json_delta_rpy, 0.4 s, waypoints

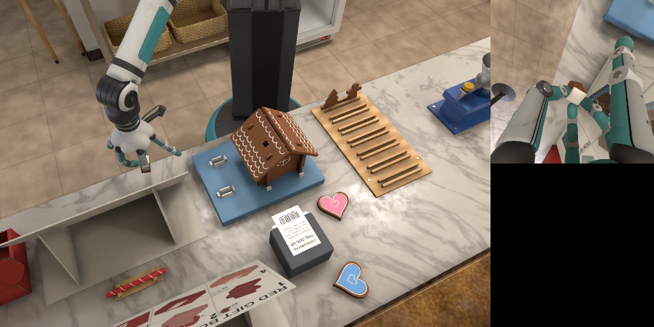R 697 -360 97, 1 -5 -100, 99 -11 2, 22, tips 0 -18 146, 97 -31 142, 12 18 147, -10 14 145, -94 -30 142. Base. Camera 1266 -59 927, -55 -1 -83, 0 100 -2

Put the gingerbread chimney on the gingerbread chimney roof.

{"arm": {"position": {"x": 0.0, "y": 7.5, "z": 4.5}, "rotation": {"roll": 0.0, "pitch": -0.3, "yaw": -3.5}, "grip": 0.05, "thumb": {"thumb_x": 0.0, "thumb_y": 2.8, "thumb_z": -1.5}, "index": {"index_x": 4.4, "index_y": -1.7, "index_z": -3.1}, "middle": {"middle_x": -2.5, "middle_y": -4.3, "middle_z": -2.4}, "ring": {"ring_x": -0.3, "ring_y": 0.4, "ring_z": 0.0}, "little": {"little_x": 1.1, "little_y": 0.5, "little_z": 0.6}}}
